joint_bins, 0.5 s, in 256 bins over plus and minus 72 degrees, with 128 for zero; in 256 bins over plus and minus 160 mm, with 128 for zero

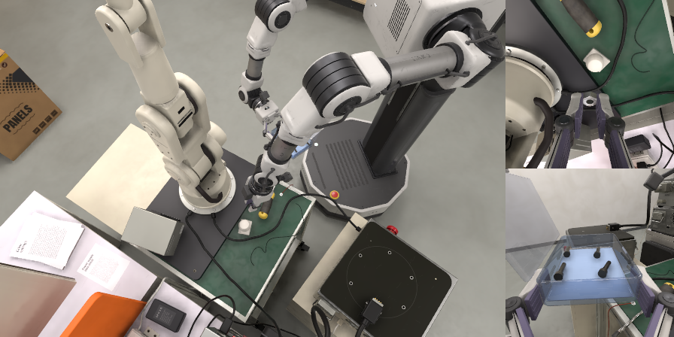R joints 78 -16 63 83 -88 15, 444 106 172, -37 93 -1, 93 37 0, 87. L joints 111 11 93 -38 -3 38, 616 326 179, 26 2 -96, -18 98 -3, 15. Torso joints 785. Camera 645 680 1174, -5 -43 -90, -97 23 -5

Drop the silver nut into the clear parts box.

128 128 128 128 128 128 186 142 122 154 133 144 98 0 128
